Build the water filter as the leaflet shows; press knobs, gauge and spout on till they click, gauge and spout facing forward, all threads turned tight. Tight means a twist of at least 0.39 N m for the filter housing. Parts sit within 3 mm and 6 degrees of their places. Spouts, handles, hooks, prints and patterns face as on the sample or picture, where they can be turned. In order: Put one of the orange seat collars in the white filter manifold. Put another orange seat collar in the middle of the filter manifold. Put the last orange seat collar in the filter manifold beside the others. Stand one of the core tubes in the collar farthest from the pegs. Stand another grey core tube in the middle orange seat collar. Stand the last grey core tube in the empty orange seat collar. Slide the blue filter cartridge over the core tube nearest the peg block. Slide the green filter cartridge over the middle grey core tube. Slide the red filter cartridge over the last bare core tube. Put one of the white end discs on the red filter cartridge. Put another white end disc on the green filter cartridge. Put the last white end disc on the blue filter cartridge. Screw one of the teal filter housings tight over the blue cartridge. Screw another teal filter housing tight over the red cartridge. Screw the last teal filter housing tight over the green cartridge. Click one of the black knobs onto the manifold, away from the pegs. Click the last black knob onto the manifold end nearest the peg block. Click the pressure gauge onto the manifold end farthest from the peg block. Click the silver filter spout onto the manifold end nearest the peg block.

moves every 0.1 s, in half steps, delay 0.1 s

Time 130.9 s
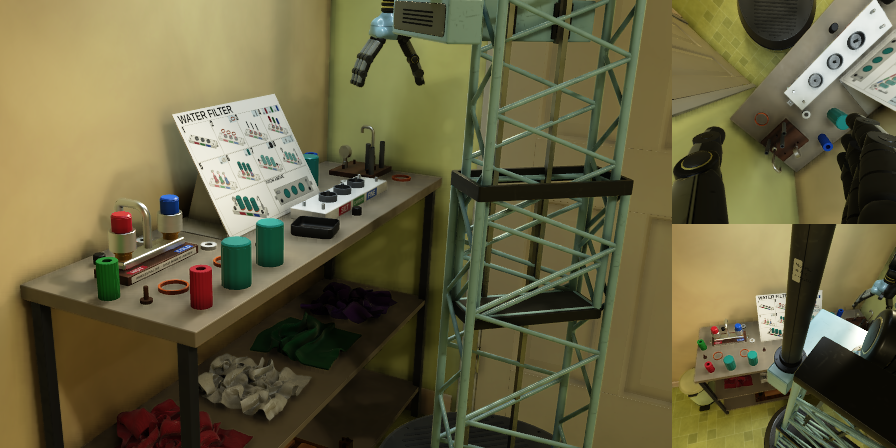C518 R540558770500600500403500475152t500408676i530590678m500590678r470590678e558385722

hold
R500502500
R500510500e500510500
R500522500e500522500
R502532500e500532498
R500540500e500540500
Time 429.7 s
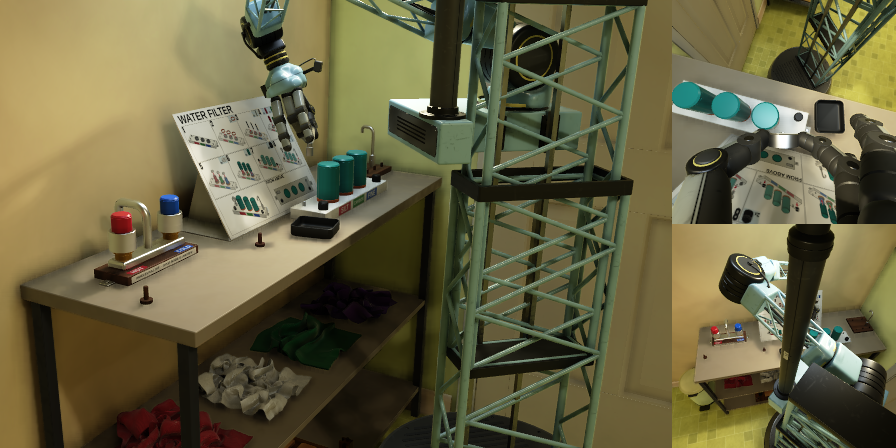C518 R487587699543589485471498404032t500471675i530595677m500526677r470595677e487482606

R496584479498522502500
R499570490498516502500
R500548496
R500532498500504502500
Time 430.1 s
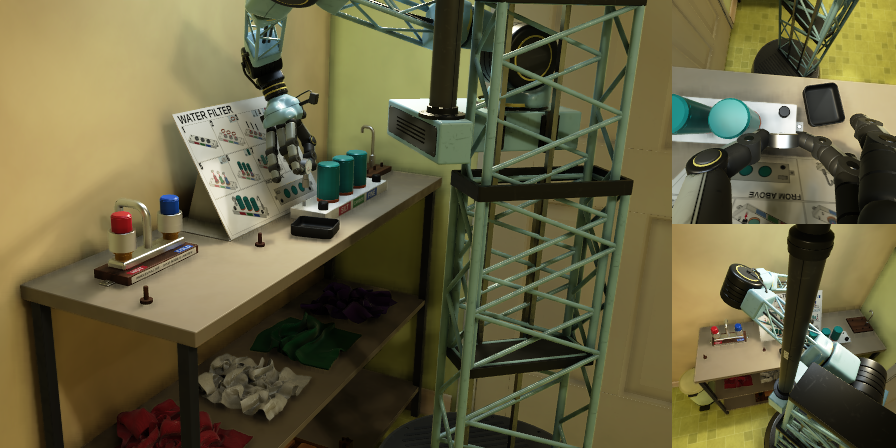C518 R486605693540589477456497410032t500471675i530595677m500526677r470595677e482491608

R498518498
R500510498
hold
hold
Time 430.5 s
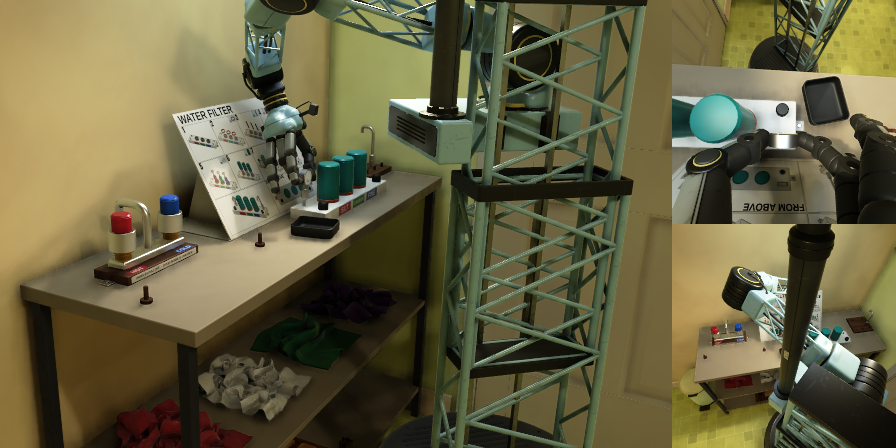C518 R485610693539589476454497411032t500471675i530595677m500526677r470595677e481494609

hold
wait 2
R500504502
R500508502500502500500
R500510502
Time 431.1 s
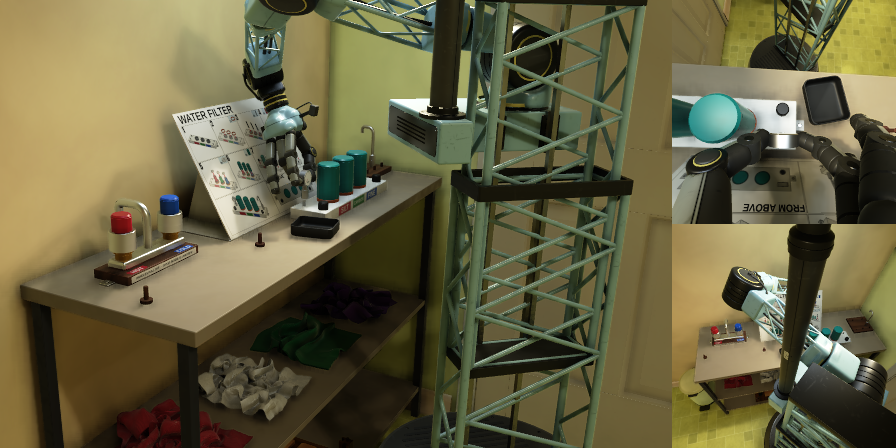C518 R485611693539589476454497411032t500471675i530595677m500526677r470595677e481494609

R500510500500502500500
R500510500
R500510500
hold
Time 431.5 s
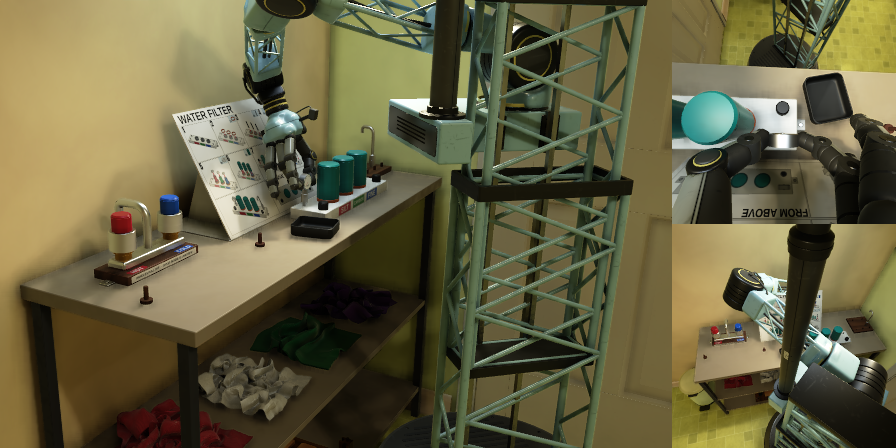C518 R485613693539589476453497412032t500471675i530595677m500526677r470595677e481496610

hold
hold
R500504500
R500510500
R500514500
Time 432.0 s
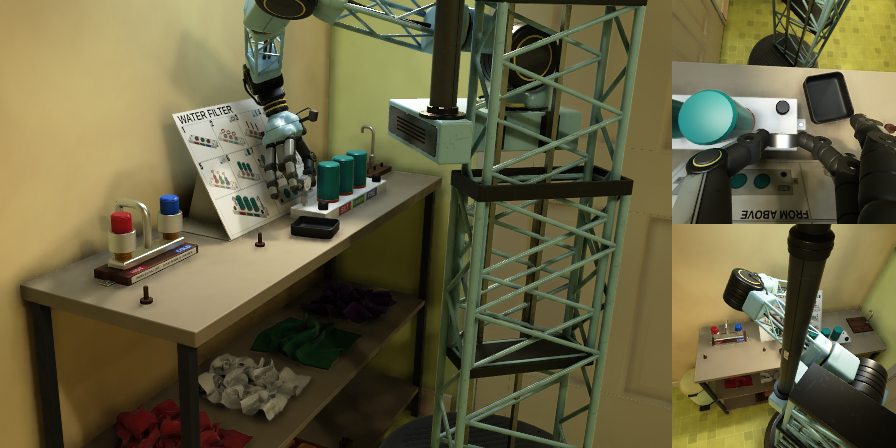C518 R485614693539589476453497412032t500471675i530595677m500526677r470595677e480496610

R502514500
R502512500
R502516500
R502518498
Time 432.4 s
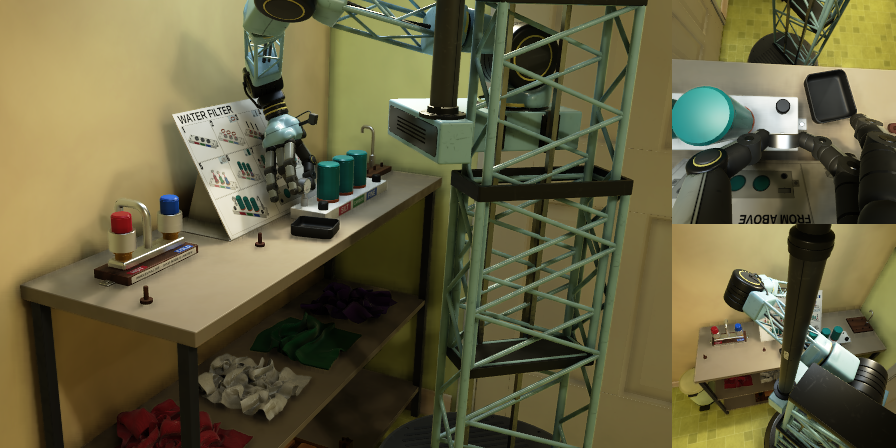C518 R485616693539589476453497412032t500471675i530595677m500526677r470595677e480498611

R502518498
hold
hold
R502506500t500520493m500469488
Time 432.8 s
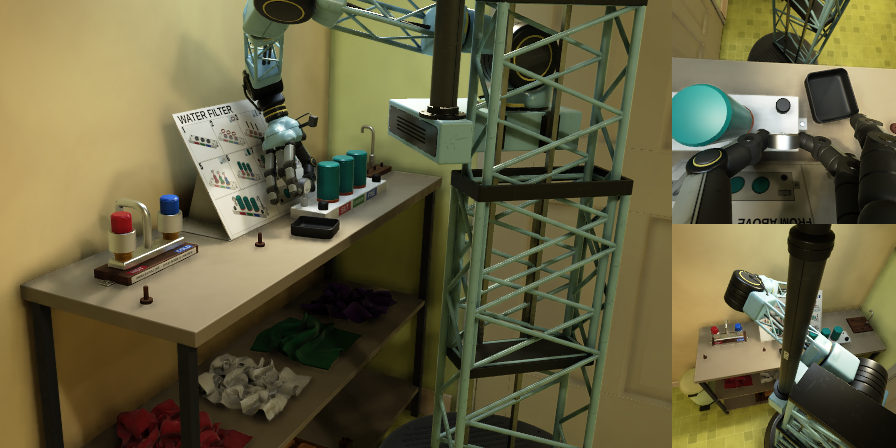C518 R485617693539589476453497412030t500471674i530595677m500525676r470595677e479498611

R502502498t500507498m500489497
R502500498t500499500m500499500
R502500500m500501500
R502500500
Rt500500499
Rt500498500m500502500
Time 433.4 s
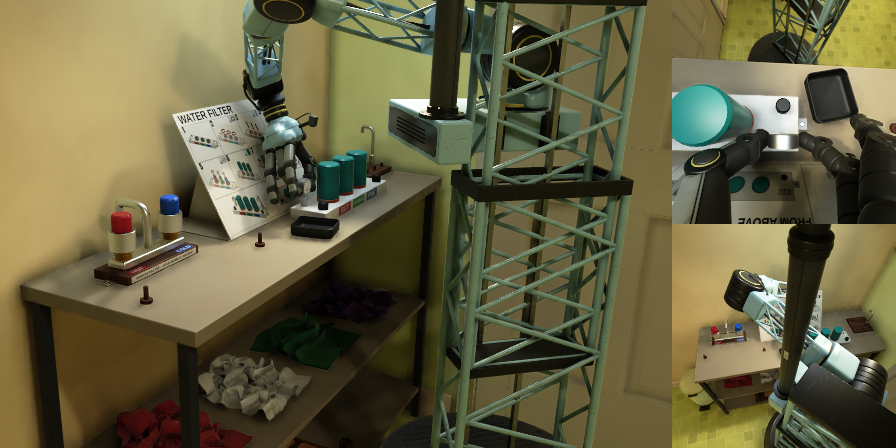C518 R485617693539589476453497412035t500469675i530595677m500527677r470595677e480498611

Rt500492500i500510495m500508500r500510495
Rt500489501i500517491m500511501r500517491
Rt500492501i500521487m500508501r500517490
Rt500499501i500517488m500502501r500513491
R500490500i500510492e500504496
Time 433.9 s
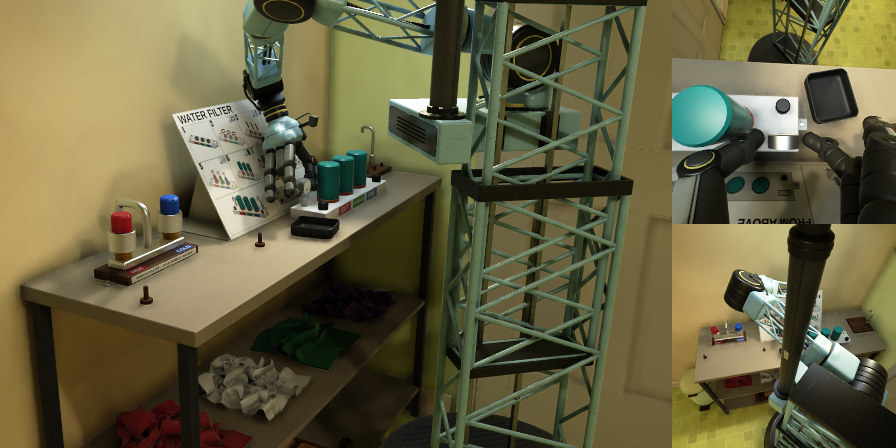C518 R485617693539589476453497412053t500460675i530611668m500536678r470611668e480498611

R500478500i500509493r500507494e505494493
R502456500i500505496r500507494
R502432502i500504496r500507494
R505406513502506504500i500503497
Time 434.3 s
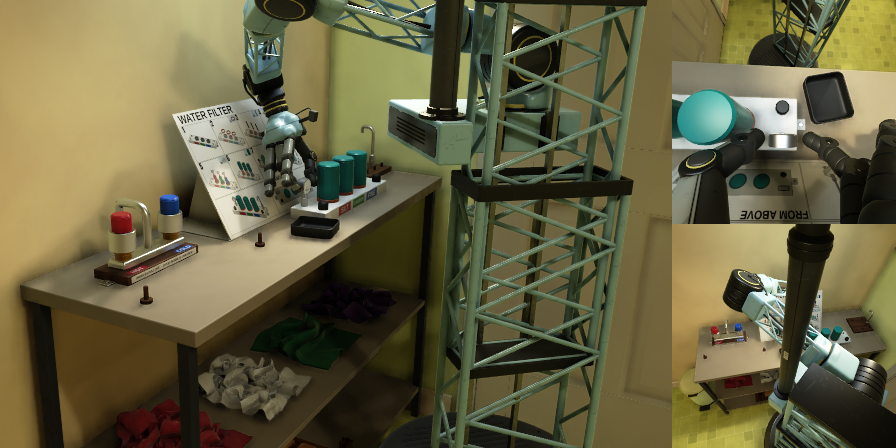C518 R485612693539589476453497412050t500462676i530622660m500536678r470613667e481496609

R511392525503510506500
R521394549505514511500e520434522
R530408574505516511500
R538430595507518513500
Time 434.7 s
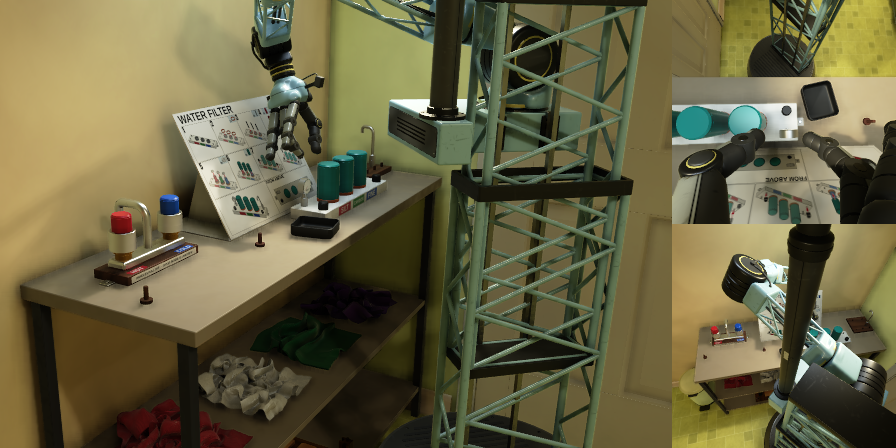C518 R487591699532592476447496415050t500462676i530625657m500536678r470613666e486481611

R540450607509518513500
R544468612509520513500
R543480616510522515500
R545490618512522515500e492494590
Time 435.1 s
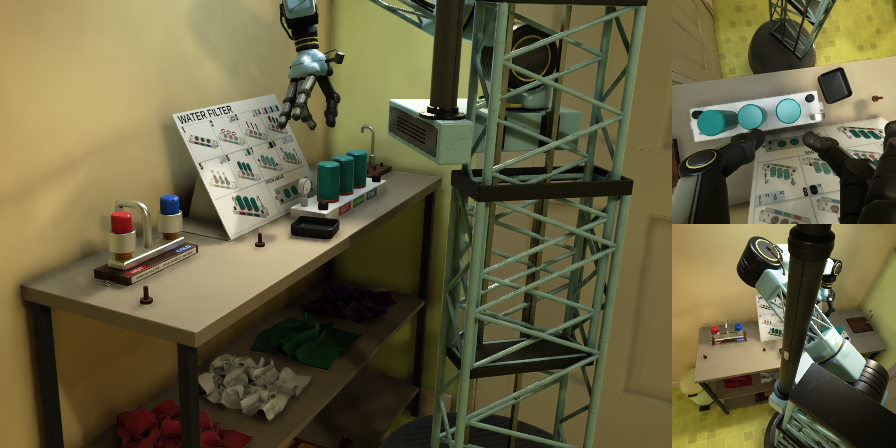C518 R495579720520595478437495423050t500462676i530625657m500536678r470613666e486473627

R547494616514522516500e494500588
R545502616517524514500
R543508616517524514500
R543510616517524514500
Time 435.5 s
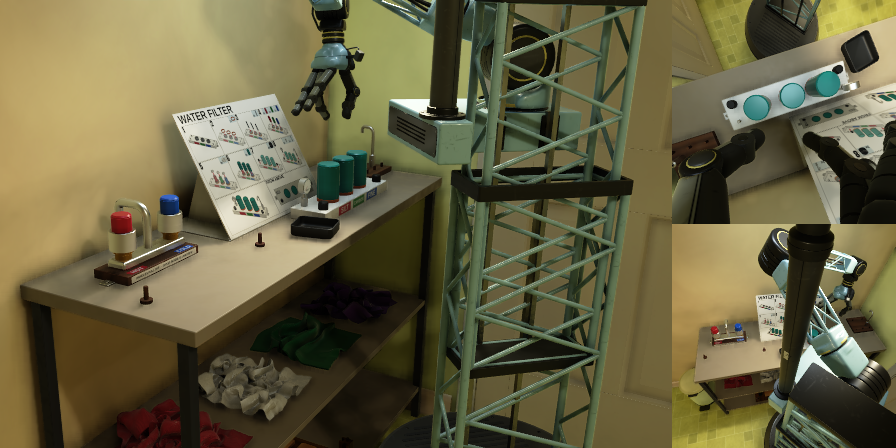C518 R505578745505599485425494434050t500462676i530625657m500536678r470613666e485472647

R543512616519522514500
R545514614519522514500
R543514614519522512500e508518587
R543514616519522510500e509524584
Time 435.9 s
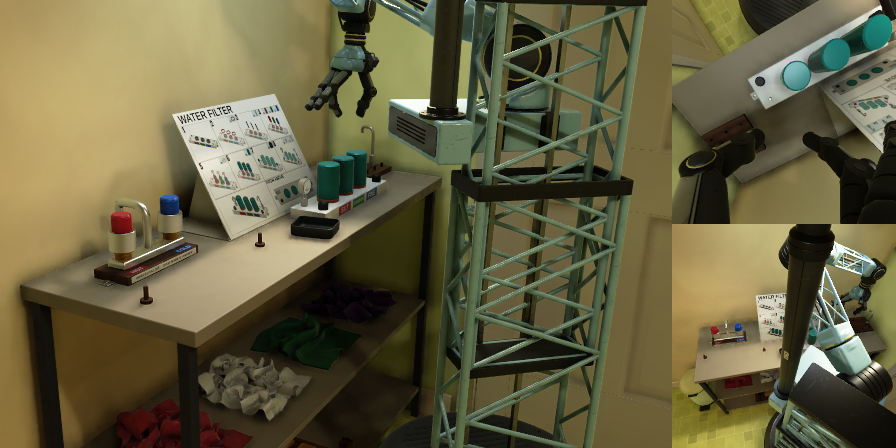C518 R514580770494600496415493447050t500462676i530625657m500536678r470613666e487473668

R541516613517522510500e513526584
R541516613517520510500e517526584
R542516611517518508500
R537518603515514506500
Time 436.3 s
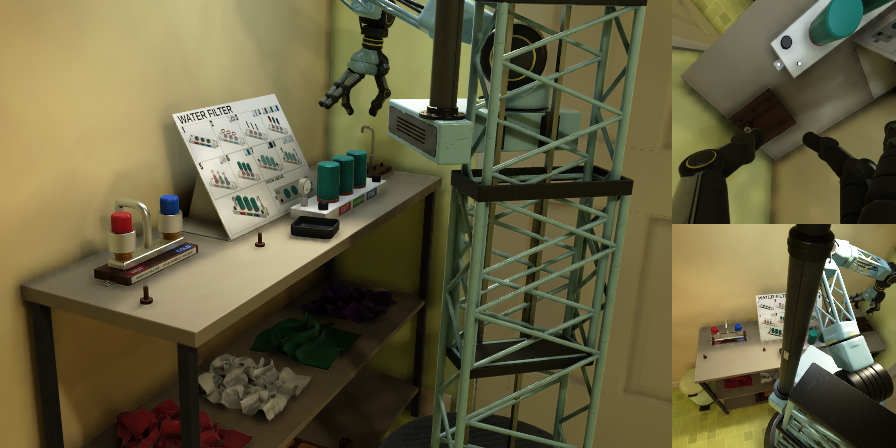C518 R524583795487599509408492461050t500462676i530625657m500536678r470613666e490479687

R532520592511512505500
R526524575510510503500
R519528559508506503500
R510528537
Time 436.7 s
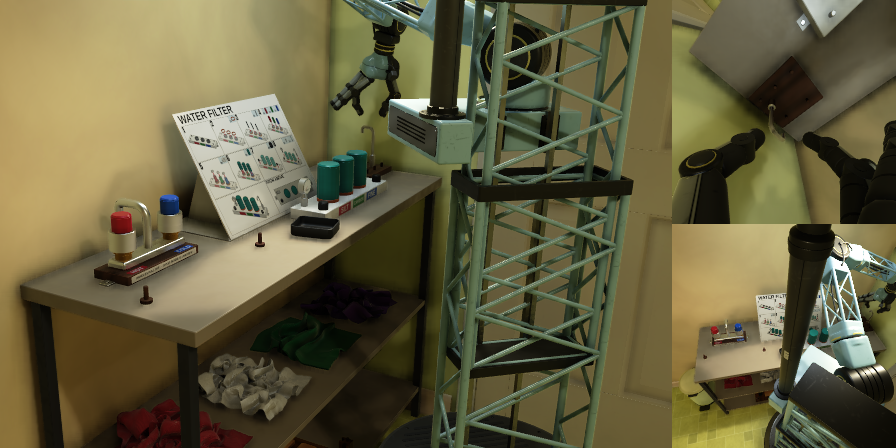C518 R532588815486597518405492469050t500462676i530625657m500536678r470613666e495484702

R506526521504502500500
R501516508
R500508502
hold
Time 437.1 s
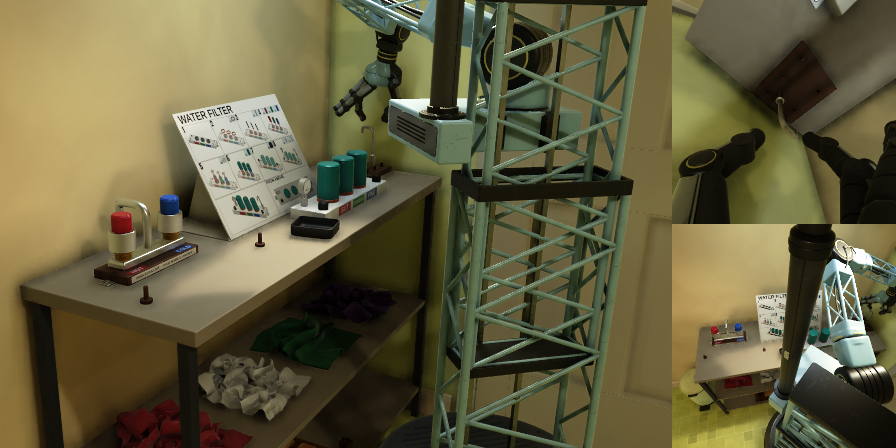C518 R534593820485597520405492471050t500462676i530625657m500536678r470613666e497488707

hold
hold
R500510498e496512502
R502522498500498500500
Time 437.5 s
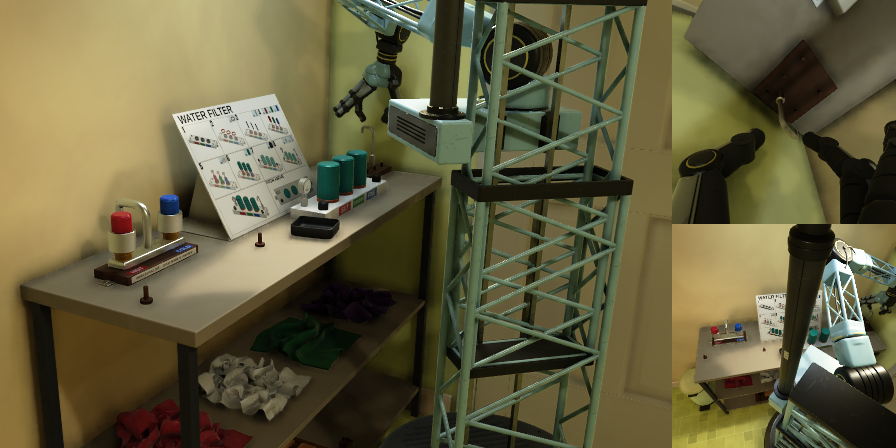C518 R534593820485597521405492471050t500462676i530625657m500536678r470613666e496488707

R502536500
R502540500500498500500
R502546500
R500550500
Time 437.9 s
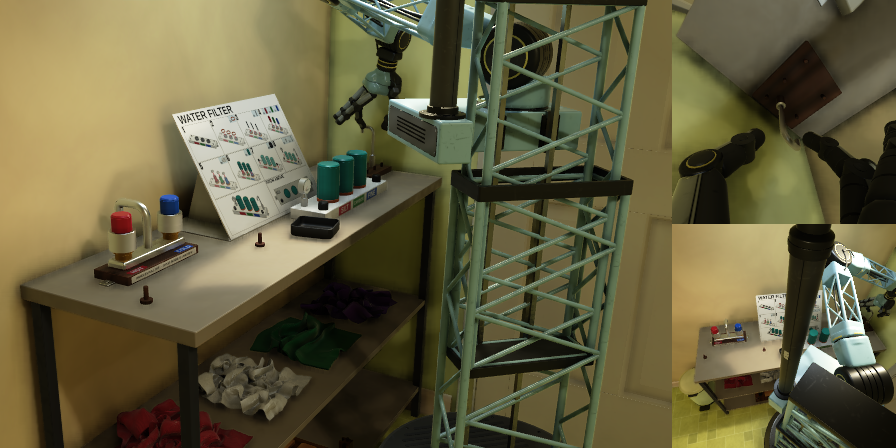C518 R534600820485597520405492469050t500462676i530625657m500536678r470613666e496492709

R500552498
R500550500
R500548500e497532510
R500544500e495534507
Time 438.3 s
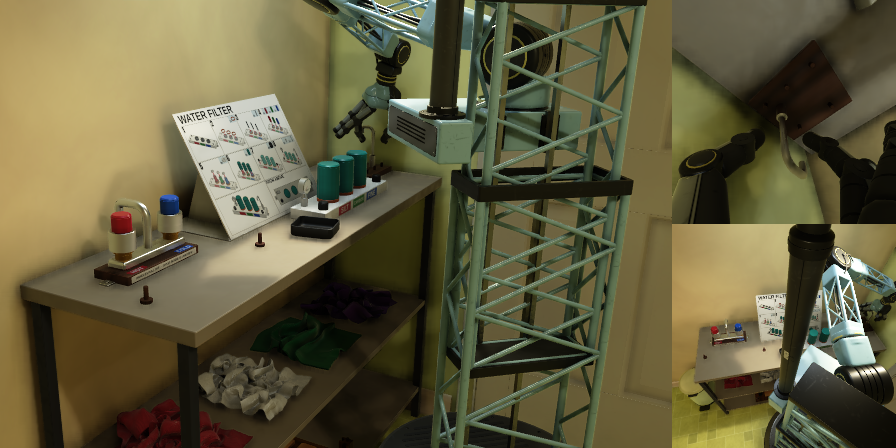C518 R534611820485597520405492469050t500462676i530625657m500536678r470613666e496497711

R500534500
R502526498
R502516498
hold
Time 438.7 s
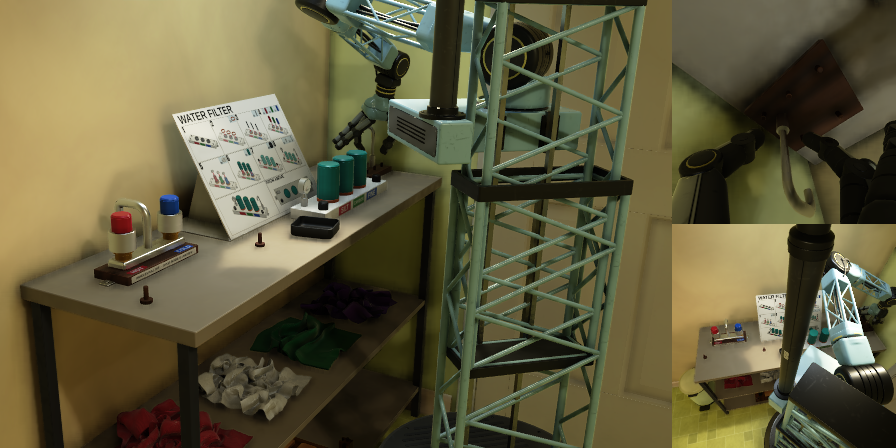C518 R534619820485597520405492469050t500462676i530625657m500536678r470613666e495503713

hold
hold
hold
Rt500501500m500498500r500511491
R500498500500502500500t500505500m500495500
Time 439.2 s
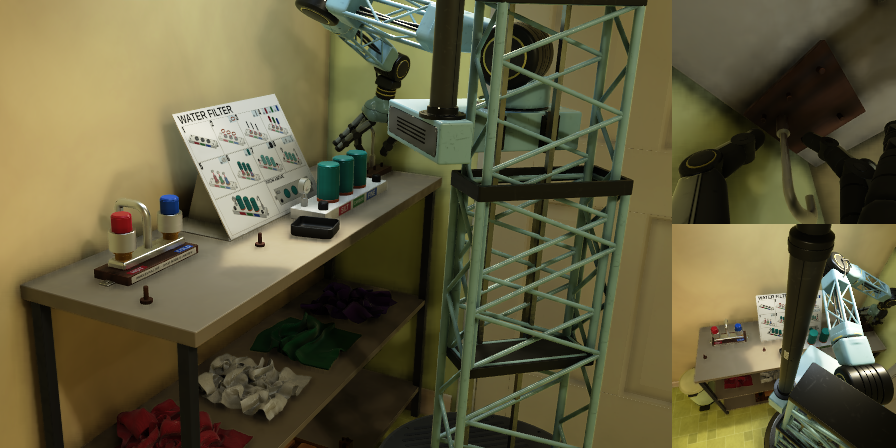C518 R534619820485597520405492469050t500462676i530625657m500536678r470613666e495503713

Rm500495500
Rt500505500m500495500r500504496
Rt500505500m500495500
Rt500505500m500495500
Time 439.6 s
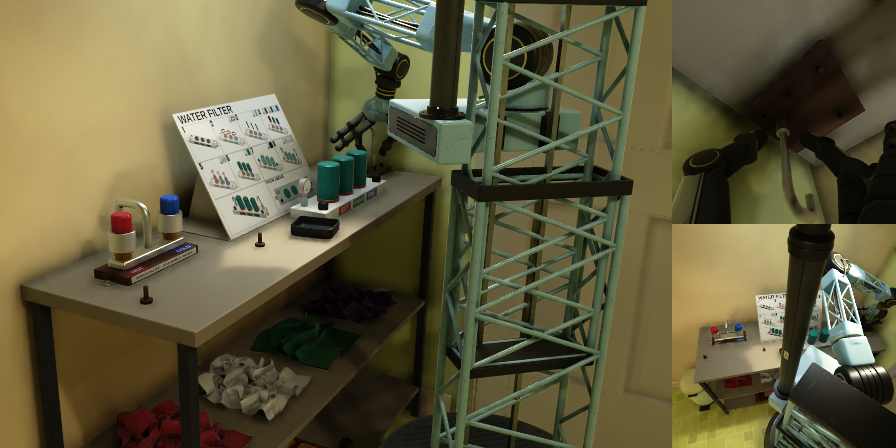C518 R534619820485597520405492470042t500466676i530625657m500531678r470624658e495503713

Rt500504500m500495500
Rt500504500m500495500
Rt500504500m500495500
Rt500504500m500495500
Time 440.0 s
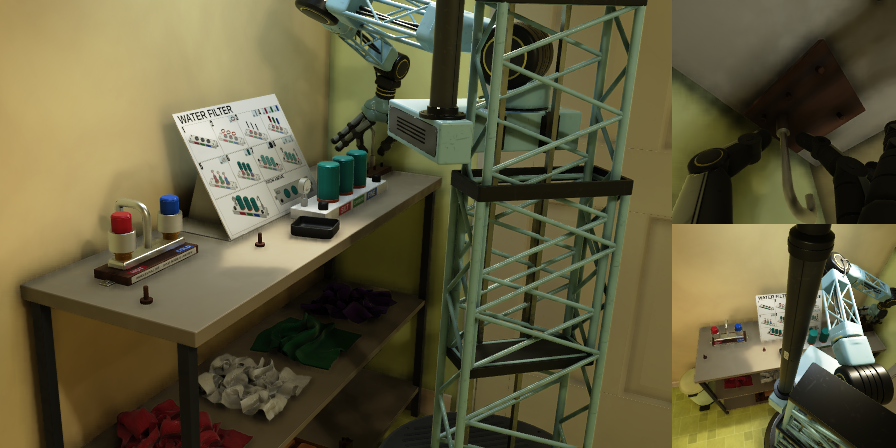C518 R534619820485597520405492470030t500472676i530625657m500525678r470620661e495503713

Rt500504500m500495500
Rt500504500m500495500
Rt500504500m500495500
Rt500504500m500495500
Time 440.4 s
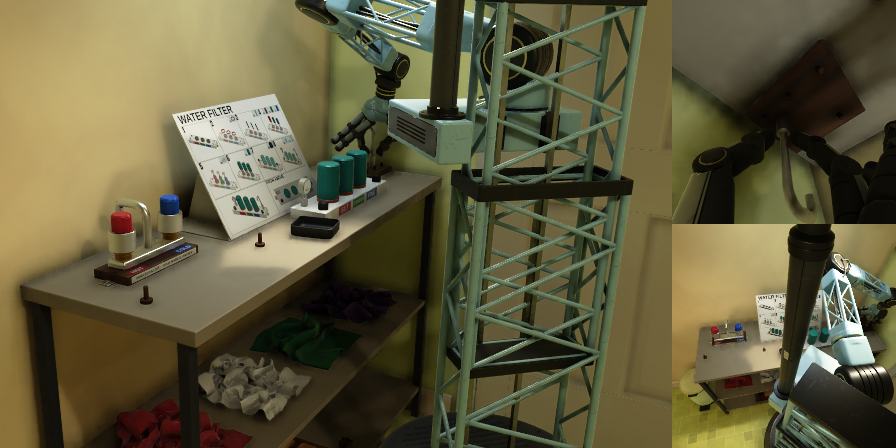C518 R534619820485597520405492470021t500476676i530625657m500520678r470620661e495503713

Rt500504500m500495500
Rt500504500m500495500
Rt500504500m500495500
Rt500504501m500494500
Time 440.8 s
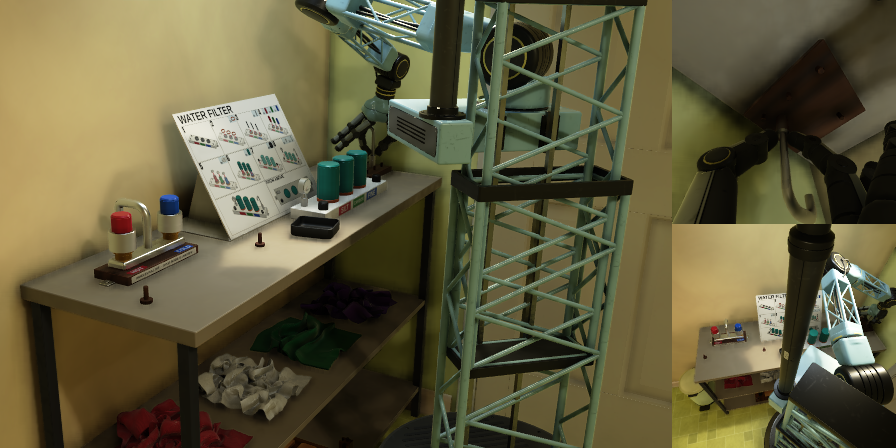C518 R534619820485597520405492470009t500480676i530625657m500513678r470620661e495503713

Rt500503499i500499501m500493497
Rt500514494i500494505m500478488r500501499
Rt500523488i500493506m500464478r500497502
Rt500526486i500492506m500461475r500494505
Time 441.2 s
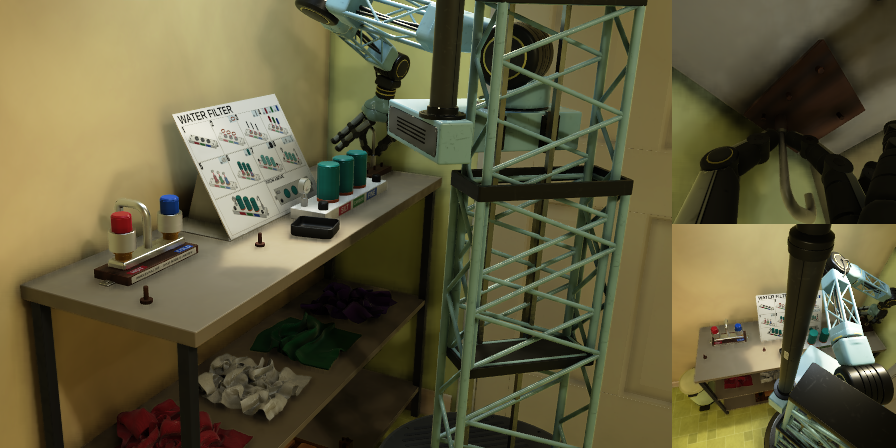C518 R534619820485597520405492470005t500482676i530623658m500510678r470620661e495503713

Rt500527486i500492506m500461475r500494505
Rt500526487i500492506r500496503
Ri500492505r500496502
R502488500i500492505r500497502
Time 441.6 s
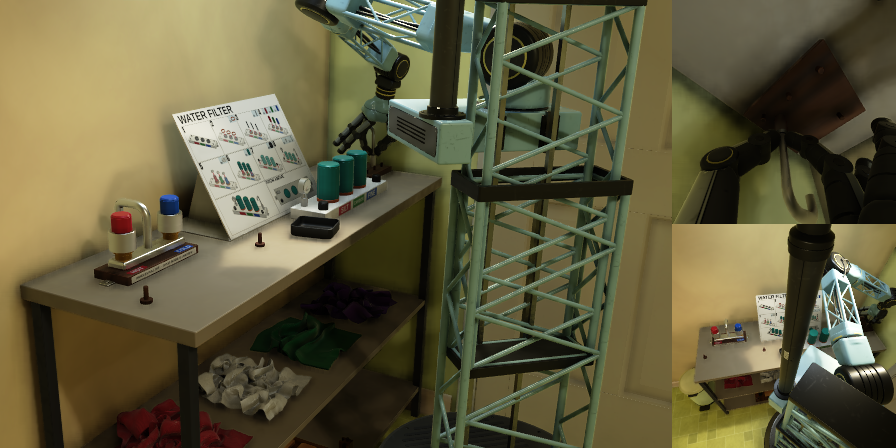C518 R534619820485597520405492470003t500484675i530613666m500510677r470612668e495503713

R500474498500498500500i500492505r500497502
R497458488500480500500i500492505r500495503
R495450473500458500500i500492505r500496502
R494458461500440500500i500492504
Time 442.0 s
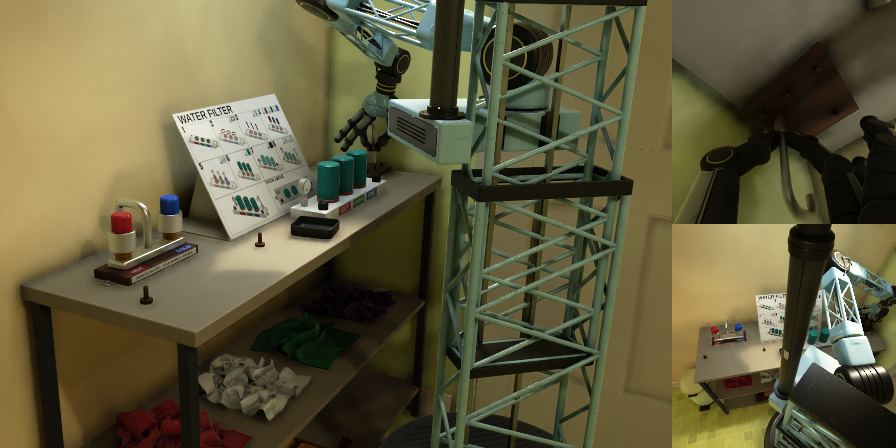C518 R534614819484597520407492465003t500484675i530604672m500510677r470607671e495499712

R495476455500428500500r500497502e508470497
R491488455500424500500r500495502e510480503
R491492455498422500500e509486505
R493494457498422500500e509488507
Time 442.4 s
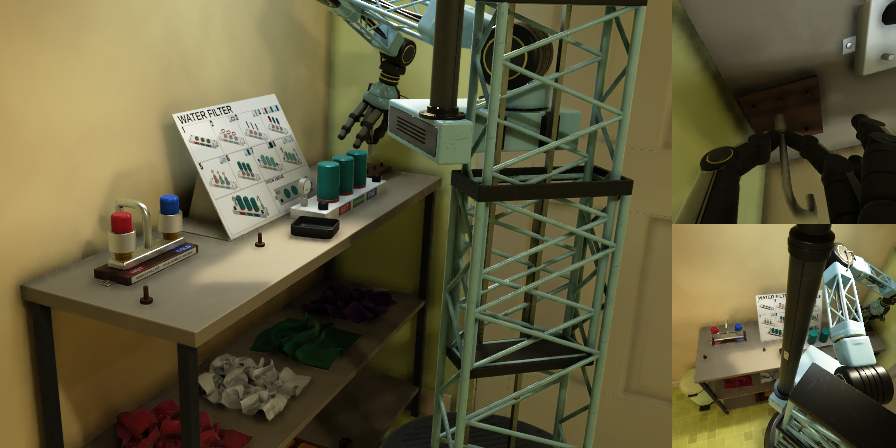C518 R532608811478597512430493429003t500484675i530596676m500510677r470604673e497492710

R492496461498420500500i500499500r500496502e507492507
R492496463500420500500e506492505
R492498463500422500500e504492500
R492496463498422500500e500494496
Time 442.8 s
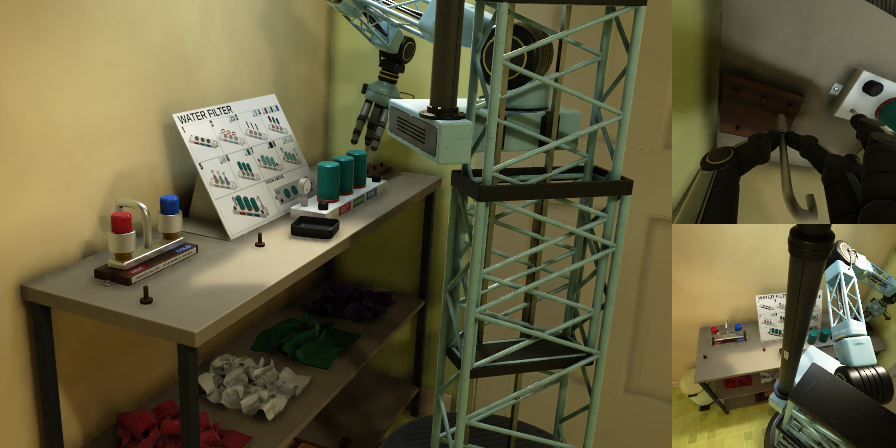C518 R530607801475597496488493401003t500484675i530595676m500510678r470597675e498490711

R492496463498422500500e497498494
R490496463500422500500
R490496463500420500500
R490496463500420500500
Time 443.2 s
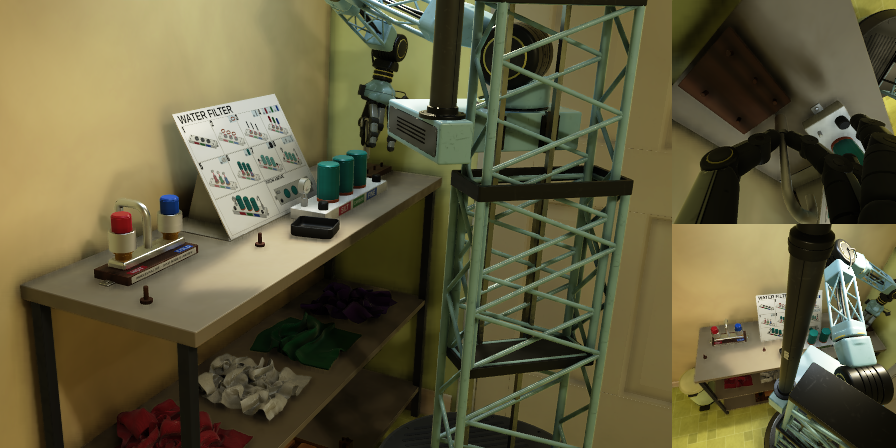C518 R528606793482597483545493411003t500484675i530595676m500510678r470596676e498488709

R488496460500422500500e485492470
R489496458500422500500e482494466
R489496456500422500500
R491498457500424500500
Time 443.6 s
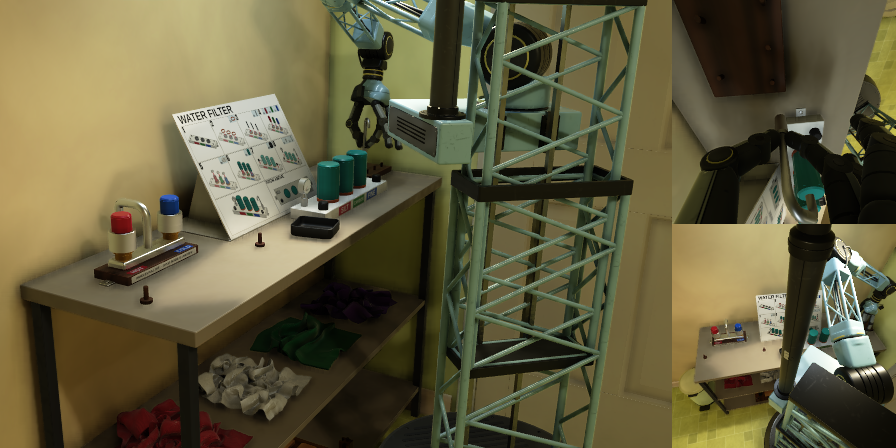C518 R526606784494597476587493451003t500484675i530595676m500510678r470596676e495486703

R489500454498426498500
R489502452498432498500
R489504454500440500500e484486448
R490508461500450500500
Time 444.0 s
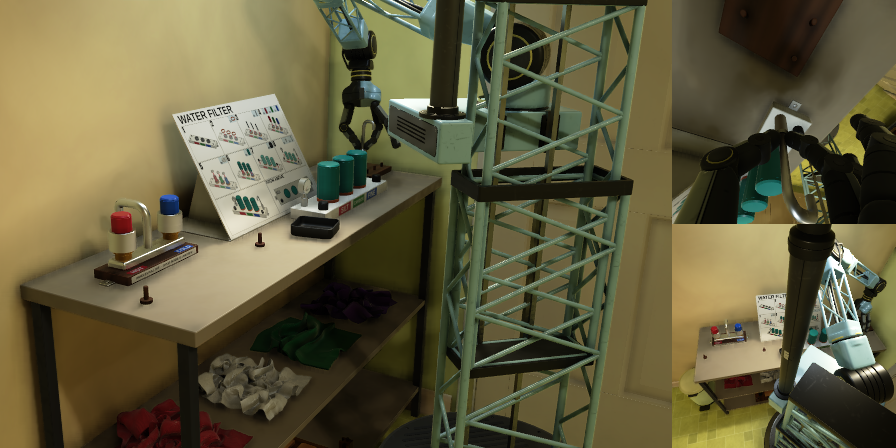C518 R524606776506597475600493498003t500484675i530595676m500510678r470596676e492482694

R492512467500460500500
R495516475500476500500
R498518484500490500500
R501514492
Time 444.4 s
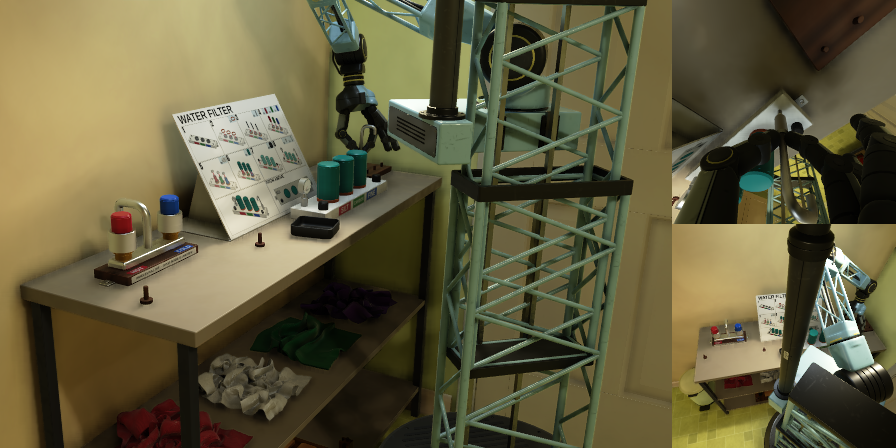C518 R522608767514597479594494533003t500484675i530595676m500510678r470596676e489480686

R500508498
hold
hold
hold
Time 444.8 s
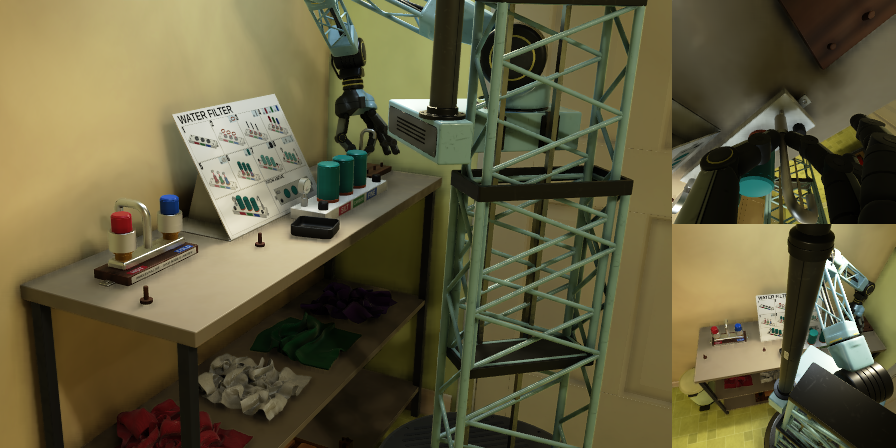C518 R522610766514597479594493534003t500484675i530595676m500510678r470596676e489481685

R502502500500498498500
R502506502502498496500
R500510502502498496500
R498510500
R500508500
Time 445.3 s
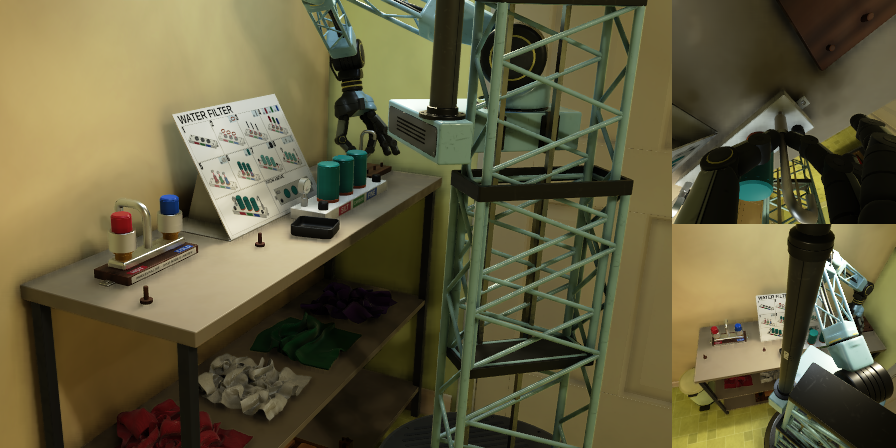C518 R522612766516597480593491535003t500484675i530595676m500510678r470596676e488482685

R500508500
R500508500
R500508500
hold
